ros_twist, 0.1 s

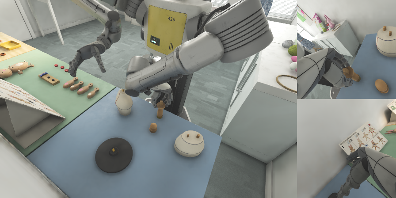R 541 -79 252, 60 67 -43, 72 -69 -7, 104, tips 9 -10 133, 25 112 135, 7 113 135, -11 113 131. L 358 177 90, 0 0 -100, 87 -50 0, 37, tips 14 -24 135, 25 -77 136, 6 -77 136, -11 -76 131. Base. Camera 811 430 602, -59 -43 -68, -62 78 5

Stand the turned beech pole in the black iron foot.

right_twist: {linear: {x: 0.000, y: 0.000, z: 0.000}, angular: {x: 0.00, y: 0.00, z: 0.00}}
right_gripper: {position: 0.104}
right_thumb: {thumb_x: 0.000, thumb_y: 0.000, thumb_z: 0.000}
right_index: {index_x: 0.000, index_y: 0.000, index_z: 0.000}
right_middle: {middle_x: 0.000, middle_y: 0.000, middle_z: 0.000}
right_ring: {ring_x: 0.000, ring_y: 0.000, ring_z: 0.000}
left_twist: {linear: {x: 0.000, y: 0.000, z: 0.000}, angular: {x: 0.00, y: 0.00, z: 0.00}}
left_gripper: {position: 0.022}
left_thumb: {thumb_x: 0.004, thumb_y: -0.068, thumb_z: -0.014}
left_index: {index_x: -0.003, index_y: 0.026, index_z: -0.012}
left_middle: {middle_x: 0.000, middle_y: 0.000, middle_z: 0.000}
left_ring: {ring_x: 0.000, ring_y: 0.000, ring_z: 0.000}
cmd_vel: {linear: {x: 0.000, y: 0.000}, angular: {z: 0.00}}
